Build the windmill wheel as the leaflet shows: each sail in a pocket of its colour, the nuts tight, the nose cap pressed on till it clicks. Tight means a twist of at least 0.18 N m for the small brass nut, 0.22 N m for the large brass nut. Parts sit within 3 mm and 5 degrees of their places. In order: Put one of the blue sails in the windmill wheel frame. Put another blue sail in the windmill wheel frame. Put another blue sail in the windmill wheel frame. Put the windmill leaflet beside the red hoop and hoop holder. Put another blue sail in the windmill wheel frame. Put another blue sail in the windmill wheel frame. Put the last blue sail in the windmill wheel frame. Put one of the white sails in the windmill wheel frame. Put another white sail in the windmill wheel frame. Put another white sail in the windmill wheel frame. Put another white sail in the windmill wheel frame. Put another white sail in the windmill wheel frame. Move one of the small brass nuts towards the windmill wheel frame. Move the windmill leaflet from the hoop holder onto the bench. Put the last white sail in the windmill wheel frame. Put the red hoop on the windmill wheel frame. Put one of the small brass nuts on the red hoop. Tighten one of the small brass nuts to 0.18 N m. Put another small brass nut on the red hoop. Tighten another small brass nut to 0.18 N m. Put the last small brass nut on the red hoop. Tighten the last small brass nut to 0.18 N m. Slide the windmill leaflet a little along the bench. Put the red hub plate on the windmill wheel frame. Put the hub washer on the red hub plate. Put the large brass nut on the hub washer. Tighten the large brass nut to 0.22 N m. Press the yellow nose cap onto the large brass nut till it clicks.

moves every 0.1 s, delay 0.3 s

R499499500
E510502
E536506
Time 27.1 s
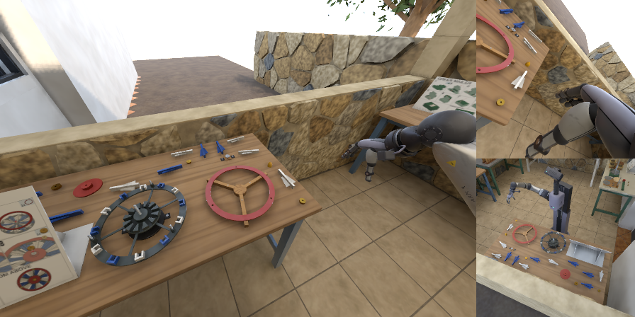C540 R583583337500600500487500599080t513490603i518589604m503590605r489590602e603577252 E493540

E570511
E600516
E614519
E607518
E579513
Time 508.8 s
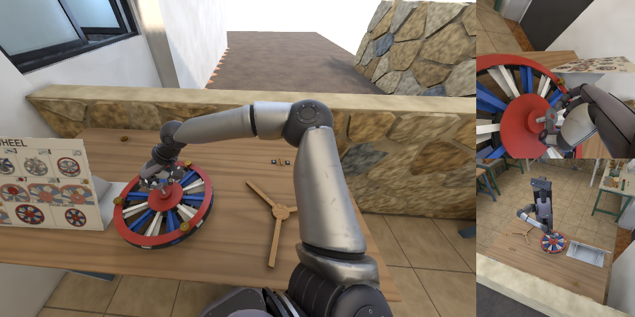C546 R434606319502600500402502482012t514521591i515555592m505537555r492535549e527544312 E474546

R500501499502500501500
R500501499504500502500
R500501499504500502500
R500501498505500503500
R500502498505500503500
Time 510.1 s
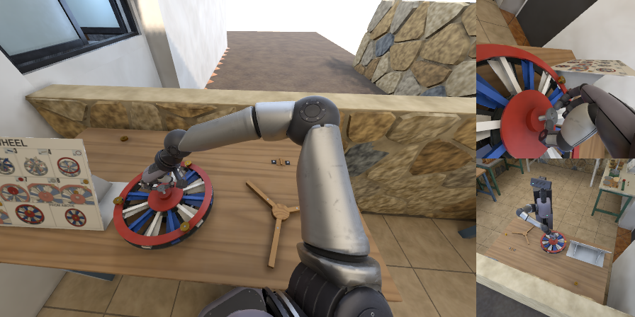C546 R435609319496600509402498482012t514521591i515555592m505537556r492535550e528542311 E474546

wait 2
R500504499
R500509499
R500512499
R499511499
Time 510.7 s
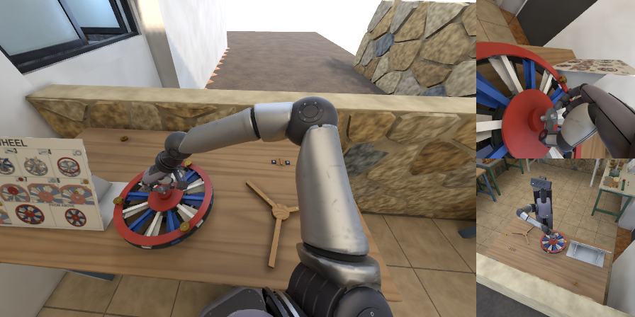C546 R434610319496600509402498482012t514521591i515555592m505537556r492535550e528543311 E474546

R499507499
hold
hold
hold
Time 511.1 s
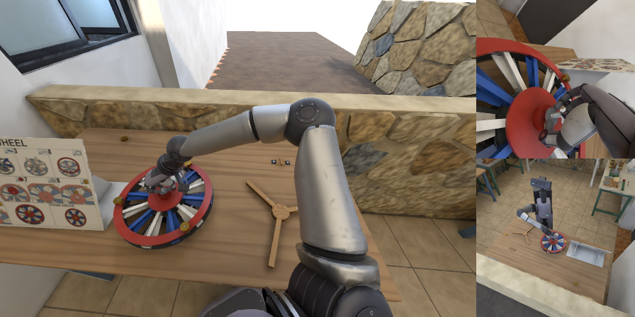C546 R434613319496600509402498482012t514521591i515555592m505537556r492535550e527543312 E474546

R500503499t500501500i500499500m500500501
Rt500499500i500501500
Rt500498500i500502500
Rt500496501i500504500m500500501
R500501498t499495500i499505500
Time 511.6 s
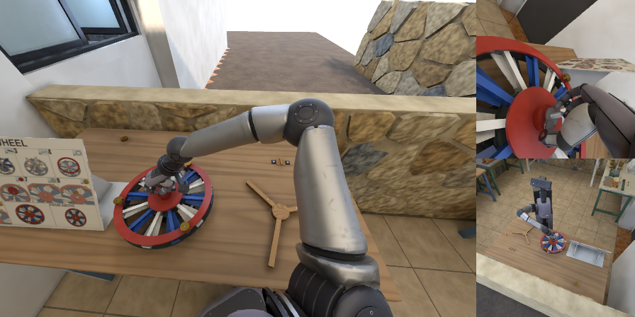C546 R434614320496600509402498482012t515521591i515555593m505537555r492535550e527544312 E474546

R500496498t498491500i499511499m500499504r500499502
R500488498t499494499i499509499m500499505r500499504
R500479498i499506499r500499504
R500471499m500500506
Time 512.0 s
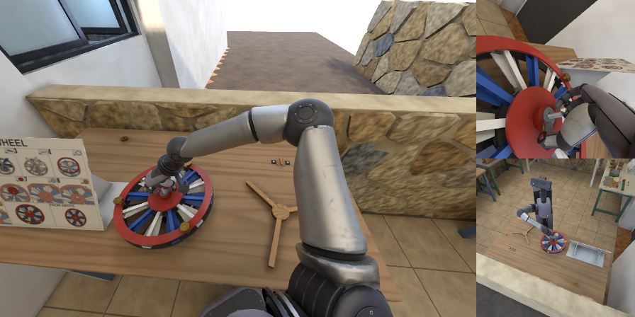C546 R434614320496600509402498482019t514517591i514559592m505537554r492535550e527544312 E474546

R500467500m500500504
R501466501500501500500r500500501
R505462504500503500500
R511459509499506500500e516490493
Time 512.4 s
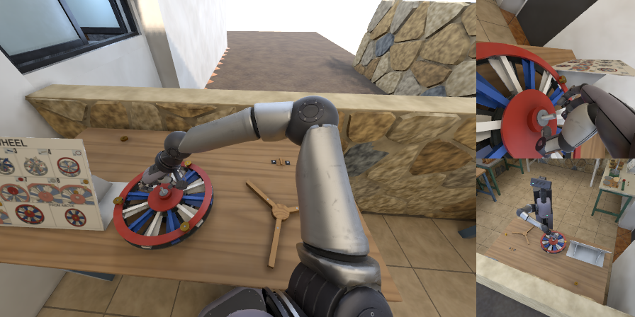C546 R434609319496600509402498482027t513512591i513567591m505536560r492534554e528542311 E474546

R521458519499510500500i500499500e524490492
R531461529499515500500e530492491
R539470537499519501500
R544478541499521501500
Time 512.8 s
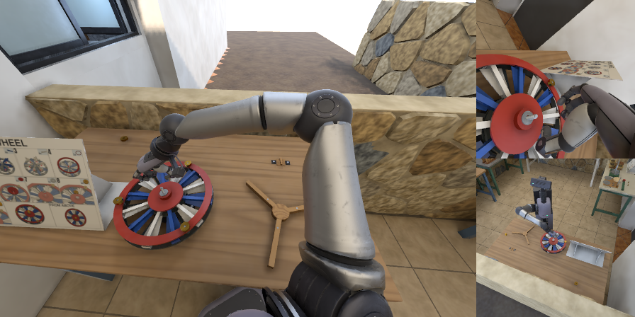C546 R437595321496600509401498486027t514512591i513567591m505536563r492534555e533538308 E474546

R546486543498522501500
R547491544498523501500
R546495544499523501500
R545497543499523501500
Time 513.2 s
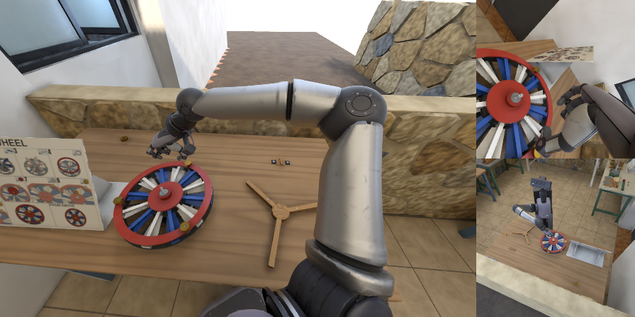C546 R447586332497600508400496504027t514512591i513566591m505536563r492534555e542536306 E474546

R543499540499521501500
R538500535499519501500e518504495
R525500523500513500500e512504498
R513499512e506502499
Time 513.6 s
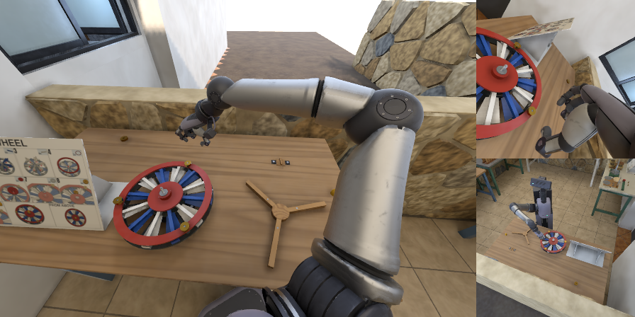C546 R464584348497600506406495533027t514512591i513566591m505536563r492534555e553536302 E474546

hold
hold
hold
hold
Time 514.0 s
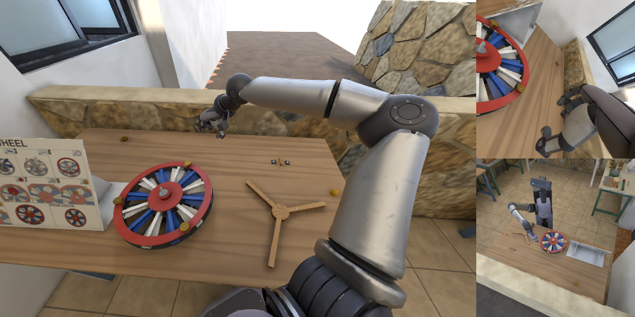C546 R473584356497600506411495546027t514512591i513566591m505536563r492534555e556537301 E474546

B503503501
B508508504
B515515506
B522521509
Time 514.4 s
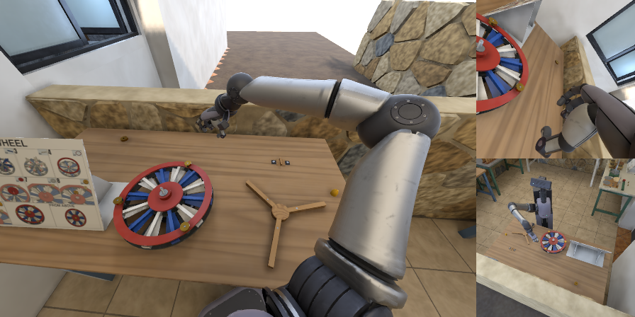C546 R473584356498600506411495546027t514512591i513566591m505536563r492534555e556537301 E474546

B528528511
B532533514
B537538515
B541541517
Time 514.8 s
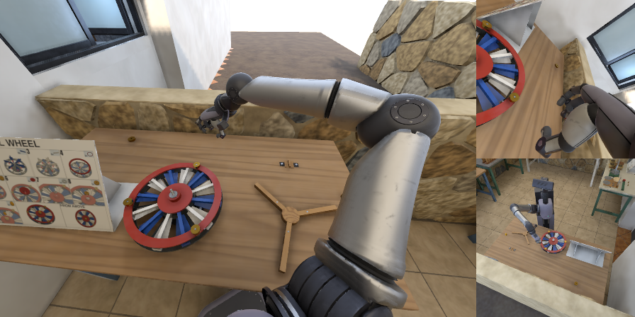C546 R473584356498600507411495546027t514512591i513566591m505536563r492534555e557537301 E474546

B545545519
B548549520
B550551521
B551552522
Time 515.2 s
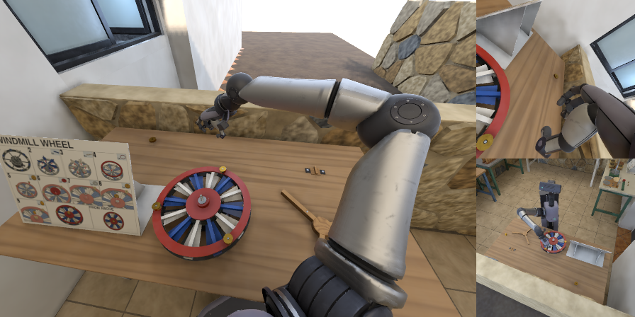C546 R473584356498600507411495546027t514512591i513566591m505536563r492534555e555537301 E474546

B552553522
B552553522
B551552521
B549550521
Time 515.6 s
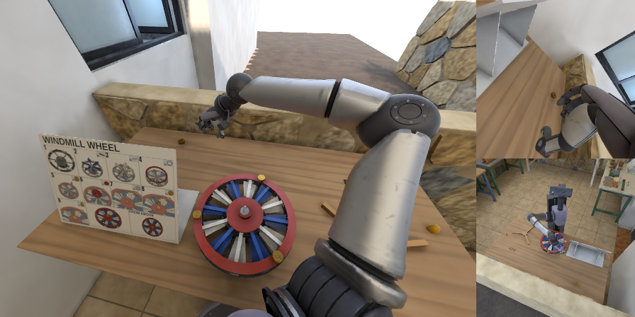C546 R473584356498600506411495546027t514512591i513566591m505536563r492534555e556537301 E474546

B546547519
B543544518
B539540516
B535535515
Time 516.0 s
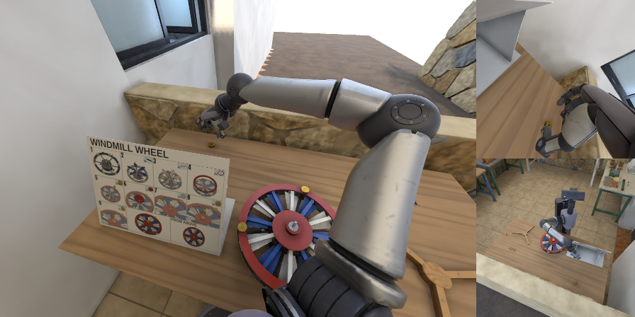C546 R473584356498600506411495546027t514512591i513566591m505536563r492534555e560537300 E474546

B530530513
B525524510
B518518507
B512512505
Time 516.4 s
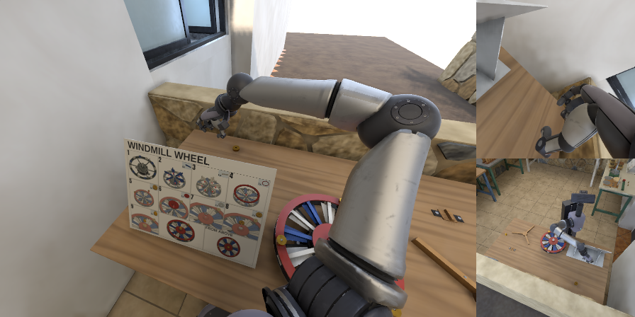C546 R473584356498600506411495546027t514512591i513566591m505536563r492534555e557537301 E474546

hold
hold
hold
hold
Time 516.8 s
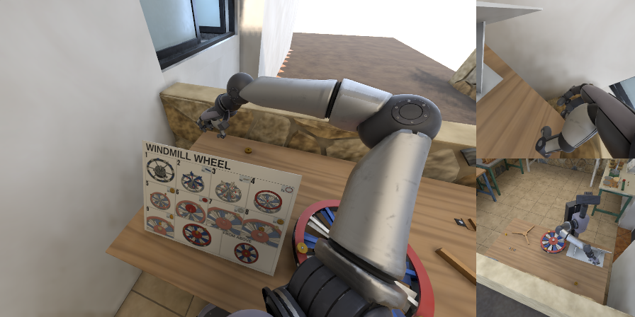C546 R473584356498600506411495546027t514512591i513566591m505536563r492534555e557537301 E474546

hold
hold
hold
hold
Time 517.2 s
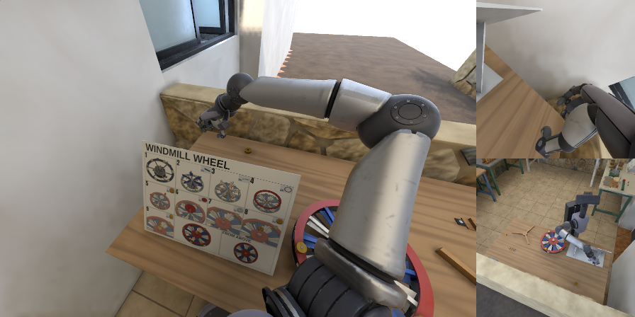C546 R473584356498600506411495546027t514512591i513566591m505536563r492534555e556537301 E474546

Ri500501501
Rt500498505i500505507m500501507
Rt502491511i502513512m499507523
Rt501484512i504518511m499530538
Rt499482508i504516505m500548534
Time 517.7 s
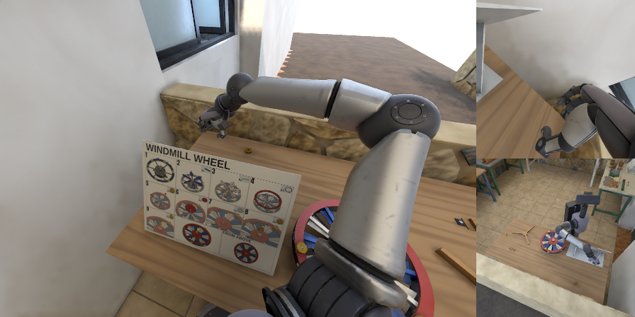C546 R473584356498600506411495546027t514512591i513567592m505536563r492534555e556537301 E474546

Rt499487502i505508501m501540519
Rt499494500i504503500m501526504
Rt499497499m501512500
hold
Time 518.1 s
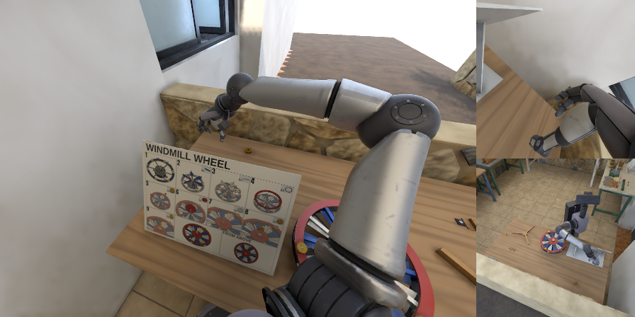C546 R473584356498600506411495546072t514494604i517588604m504571604r492534555e556537301 E474546

hold
hold
R511500511500506500500t500510502i500494501m500494500
R523500523500512501500i500488501m500489500
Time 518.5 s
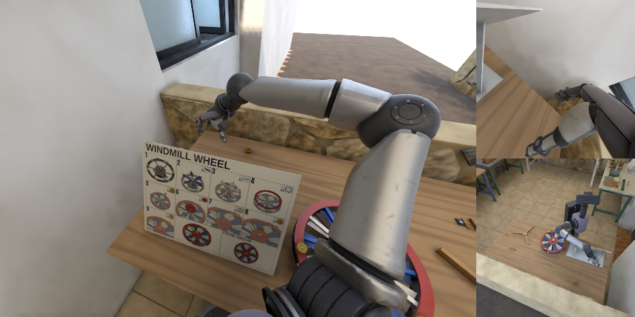C546 R473584356498600506411495546080t513490603i520589604m505589606r492534555e556537301 E474546

R536502535500519502500t500509501i500487501m500489500
R542505541499522502500t500505500i500496500m500495500
R545509544500524502500t500503500i500497500m500496500
R545515546500525502500t500504500m500497500e505507503
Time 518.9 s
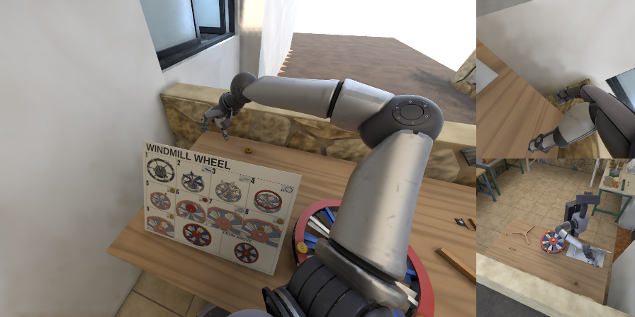C546 R479584362497600506417494555067t513499605i520578606m505580606r492534555e557538301 E474546

R544524545500524502500m500498500e503510505
R543533542500523502500m500498500e501512508
R538544537500520501500t500503500i500499500m500498500e498513510
R532551531501518501500t500499500i500501500m500500499e495514512
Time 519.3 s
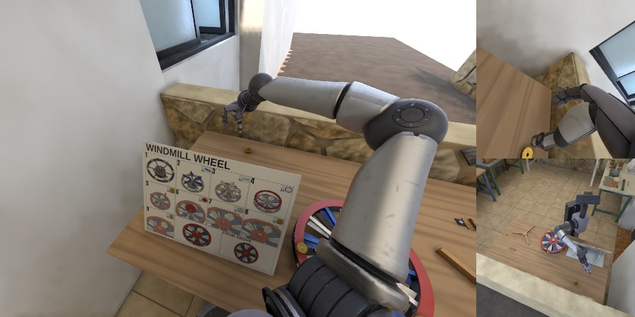C546 R493589377496600506435493576060t513503605i520575606m505576606r492534555e559540301 E474546

R523558523501513500500t500504500i500498500m500498500
R516560516501509500500t500499500i500499500m500501500
R509557509501505500500
R505549504i500501500m500501500
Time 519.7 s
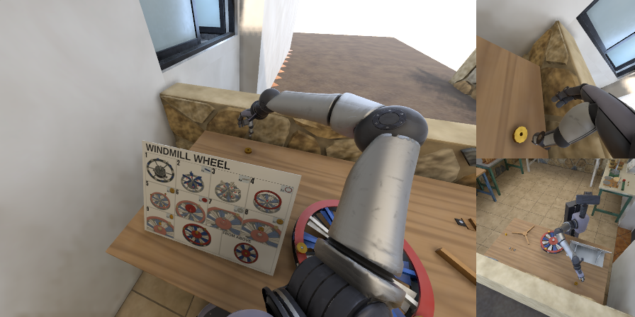C546 R504602388496600507451492587058t513504605i520575606m505575605r492534555e559543304 E474546

R502532501
hold
hold
hold
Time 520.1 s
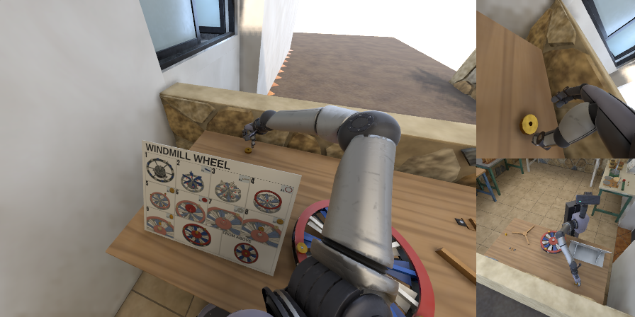C546 R507622391497600508456492590058t513504605i520575606m505575605r492534555e554549309 E474546

hold
R499511499t500504500i500496500m500495500
R499522499500501500500
R499529500t500504500i500496500m500495500
R499527500t500504500i500496500m500495500
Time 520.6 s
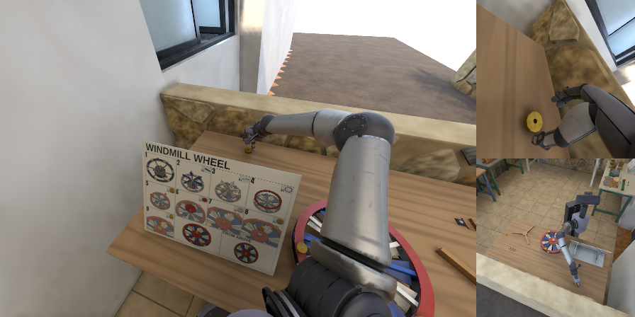C546 R508623391496600508456491590058t513504605i520575606m505575605r492534555e554549309 E474546

R499519500t500504500i500496500m500495500
Ri500495500m500495500
Rt500504500i500495500m500495500
Rt500504500i500495500m500495500
